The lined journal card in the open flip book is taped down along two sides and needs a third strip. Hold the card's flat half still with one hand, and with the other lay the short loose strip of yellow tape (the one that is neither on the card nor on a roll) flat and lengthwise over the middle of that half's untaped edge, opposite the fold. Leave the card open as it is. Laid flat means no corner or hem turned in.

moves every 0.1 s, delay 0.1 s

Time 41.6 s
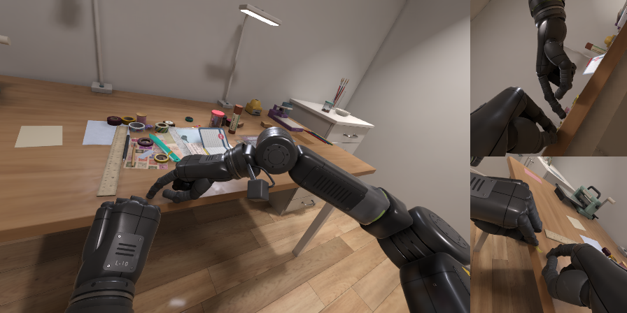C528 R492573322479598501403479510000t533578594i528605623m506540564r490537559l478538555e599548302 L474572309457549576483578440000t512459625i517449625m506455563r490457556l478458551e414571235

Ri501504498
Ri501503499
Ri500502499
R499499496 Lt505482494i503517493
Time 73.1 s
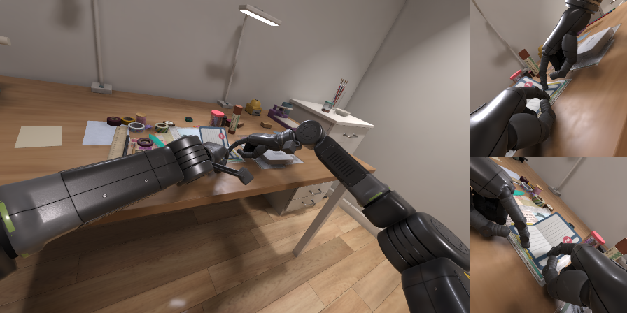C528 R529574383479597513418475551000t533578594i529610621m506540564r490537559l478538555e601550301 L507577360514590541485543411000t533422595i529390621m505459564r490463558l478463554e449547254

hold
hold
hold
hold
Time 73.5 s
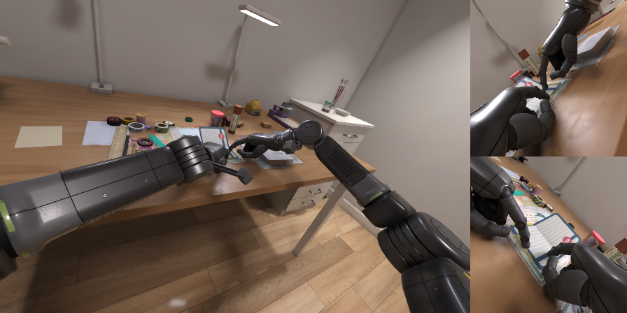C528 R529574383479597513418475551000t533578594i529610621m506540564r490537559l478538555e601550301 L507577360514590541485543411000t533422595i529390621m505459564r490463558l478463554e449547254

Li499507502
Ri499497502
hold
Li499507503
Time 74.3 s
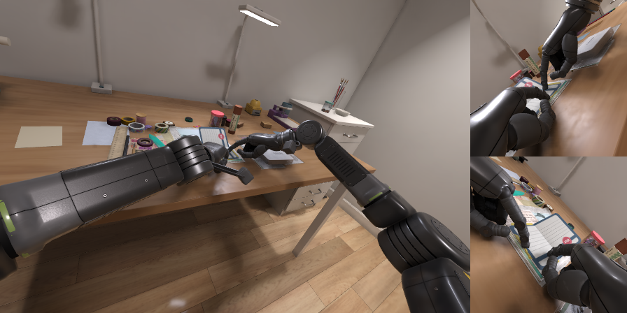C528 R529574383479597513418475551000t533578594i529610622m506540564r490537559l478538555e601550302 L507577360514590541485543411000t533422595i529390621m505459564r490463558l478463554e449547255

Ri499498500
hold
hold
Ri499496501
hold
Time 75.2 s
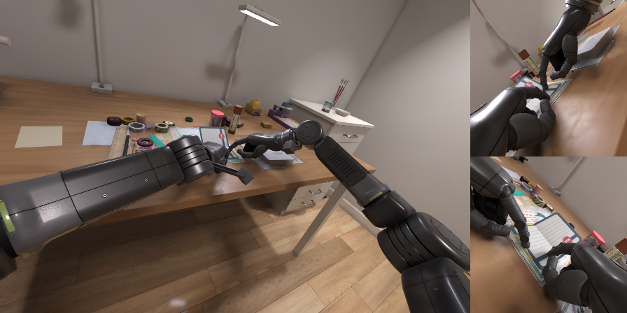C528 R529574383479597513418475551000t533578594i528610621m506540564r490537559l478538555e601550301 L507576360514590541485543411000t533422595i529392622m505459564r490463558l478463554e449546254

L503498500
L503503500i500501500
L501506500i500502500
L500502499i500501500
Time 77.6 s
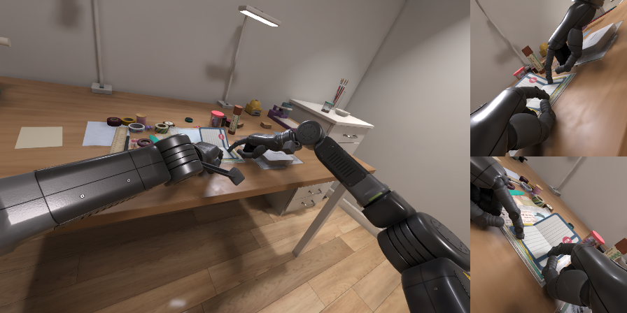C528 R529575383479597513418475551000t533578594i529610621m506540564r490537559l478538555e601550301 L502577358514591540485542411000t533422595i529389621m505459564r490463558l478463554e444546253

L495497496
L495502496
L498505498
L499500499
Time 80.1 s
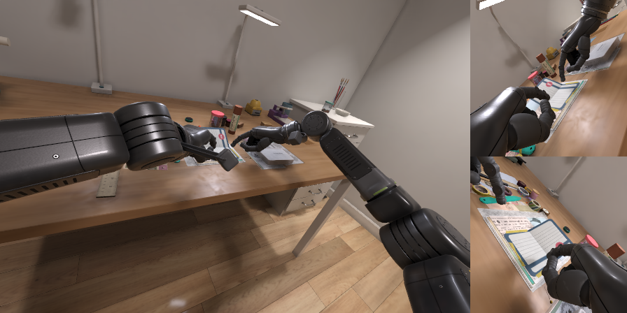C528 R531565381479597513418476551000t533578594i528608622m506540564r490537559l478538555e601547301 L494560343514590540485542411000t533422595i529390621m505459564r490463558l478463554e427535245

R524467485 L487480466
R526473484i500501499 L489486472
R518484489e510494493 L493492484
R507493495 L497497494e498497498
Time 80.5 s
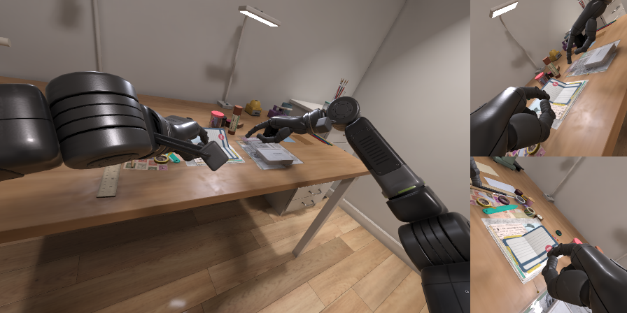C528 R541554377479597513418476551000t533578594i529610621m506540564r490537559l478538555e606544298 L489554332514590540485542411000t533422595i529390621m505459564r490463558l478463554e419532239

hold
R499499499
hold
hold
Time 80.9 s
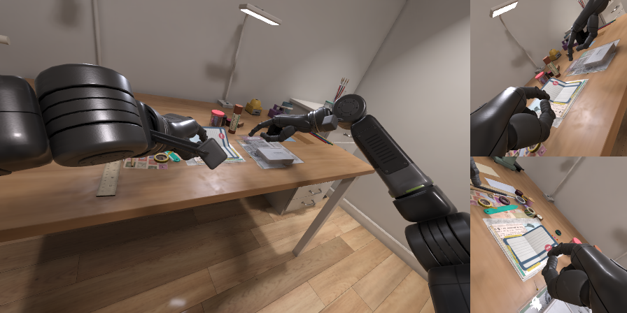C528 R541554376480597513418476551000t533578594i529610621m506540564r490537559l478538555e607543297 L490554331514591540485542410000t533422595i529390621m505459564r490463558l478463554e419531238

hold
hold
hold
hold
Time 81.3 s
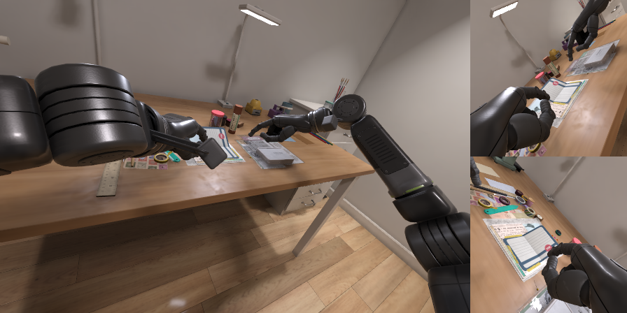C528 R541554376480597513418476551000t533578594i529610621m506540564r490537559l478538555e607543297 L490554331514591540485542410000t533422595i529390621m505459564r490463558l478463554e419531238

hold
hold
hold
hold
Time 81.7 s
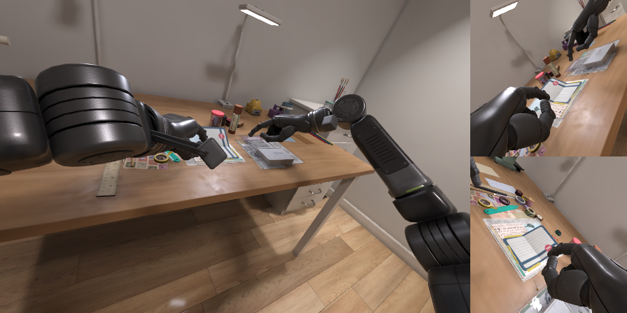C528 R541554376480597513418476551000t533578594i529610621m506540564r490537559l478538555e607543297 L490554331514591540485542410000t533422595i529390621m505459564r490463558l478463554e419531238

done
